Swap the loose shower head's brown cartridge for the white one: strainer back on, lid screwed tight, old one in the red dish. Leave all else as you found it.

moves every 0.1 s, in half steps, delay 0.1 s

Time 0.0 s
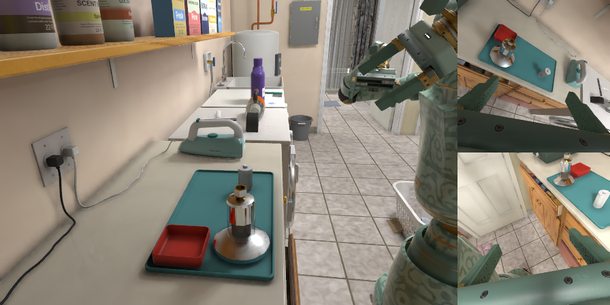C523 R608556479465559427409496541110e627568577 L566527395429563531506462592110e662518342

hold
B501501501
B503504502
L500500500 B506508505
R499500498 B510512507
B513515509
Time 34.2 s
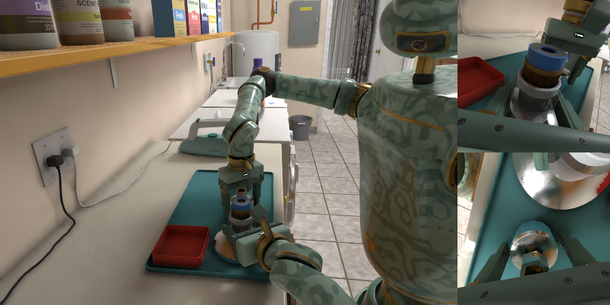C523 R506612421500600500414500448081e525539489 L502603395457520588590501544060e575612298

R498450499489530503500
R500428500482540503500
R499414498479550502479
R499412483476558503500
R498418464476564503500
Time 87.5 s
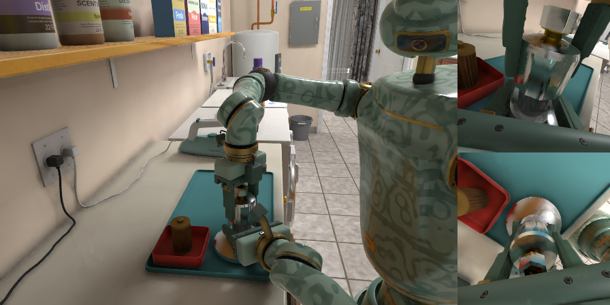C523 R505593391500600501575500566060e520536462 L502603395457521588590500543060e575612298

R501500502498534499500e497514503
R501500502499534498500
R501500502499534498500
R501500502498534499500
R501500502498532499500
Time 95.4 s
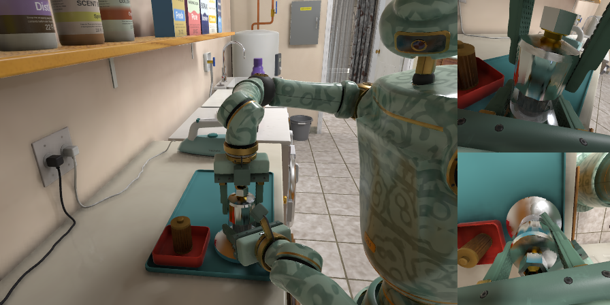C523 R505593391500600500600500496061e519540462 L502603395457520588590501543060e575612298

R502500501501526498500
R504500501501524498500
R503500503501526498500
R503500503499526498500
R503500503499526498500
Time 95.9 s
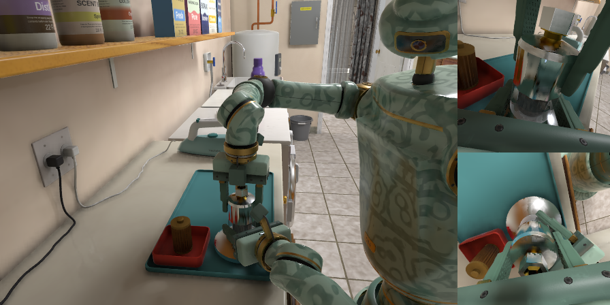C523 R505593391500600500596500472061e519541462 L502603395457520588590501543060e575612298

R504500501501526498500
R504500501501526498500
R504500501499526498500
R503500503499526498500
R504500501501524498500
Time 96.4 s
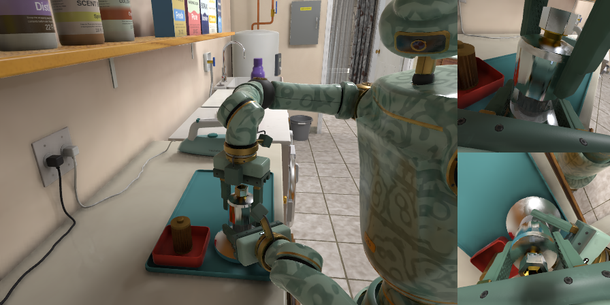C523 R505593391500600500586500449061e519543462 L502603395457520588590501543060e575612298

R504500501501514498500
hold
hold
R502498501500500500500
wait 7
R502500501500498500511
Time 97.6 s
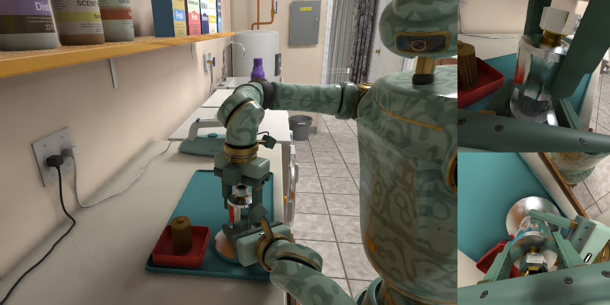C523 R505593391500600501583501444061e519543462 L502603395458520588590500543060e575612298

R501500502499492498500
R501498502498468499500
R500498500500440500500
R501498498500416500500
R501498498500400500500
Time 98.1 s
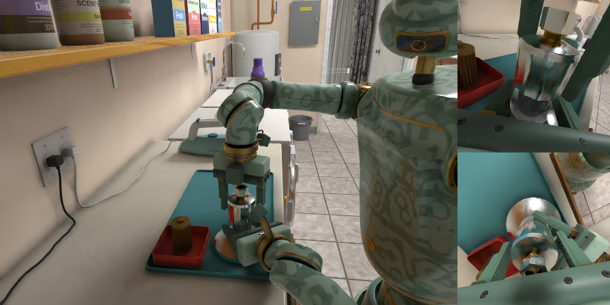C523 R505593391501600500597499474072e519541462 L502603395458520588590500543060e575612298

R502498501499394502500
R502500501499392502500
R500498500499392502500
R500498500500394500500
R500498500500408500500
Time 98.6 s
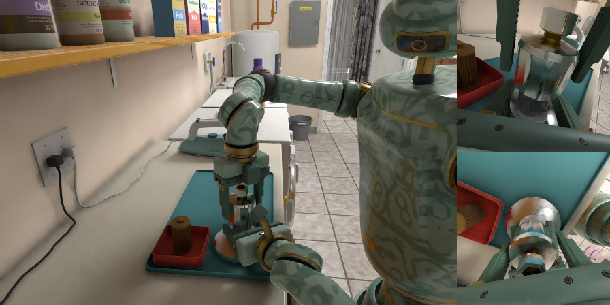C523 R505593391500600500572500569072e520535462 L502603395458520588590500543060e575612298

R500500500499430502500
R500500500499460502500
hold
hold
R502498501500500500482
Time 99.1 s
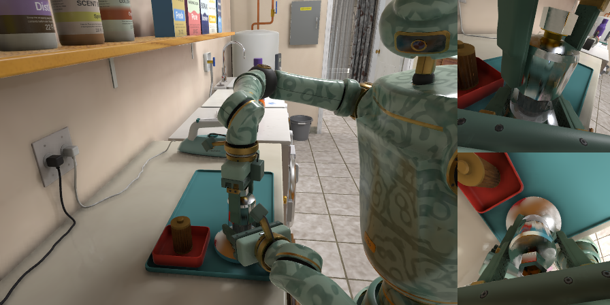C523 R505593391500600500536500593072e520534462 L502603395458520588590500543060e575612298

hold
hold
hold
R502500501500502500500
R502500501500512500492
